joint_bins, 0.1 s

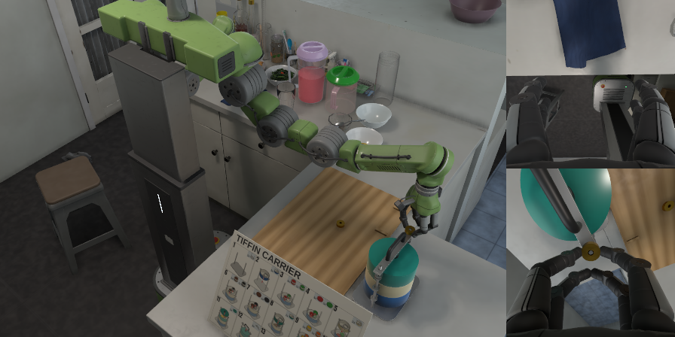R joints 84 48 27 37 120 148 -29, 145 -789 202, 0 0 -100, 42 91 0, 22, tips 18 -18 146, 18 20 146, -18 6 143, -18 -6 142. L joints 10 -25 88 54 71 -161 151, 459 263 151, 0 0 -100, 0 -100 0, 126, tips 18 74 147, 18 -74 147, -18 -74 147, -18 74 147. Torso joints 703. Base. Camera -818 -1088 1253, 54 52 -66, 66 -75 -5

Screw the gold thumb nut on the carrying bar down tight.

129 134 117 133 127 130 167 14 128 128 128 128 128 128 128 128 128 128 128 128 128 128 128 128 128 128 128 255 128 128 128 128 128 128 128 128 128 128 128 128 128 128 128 128
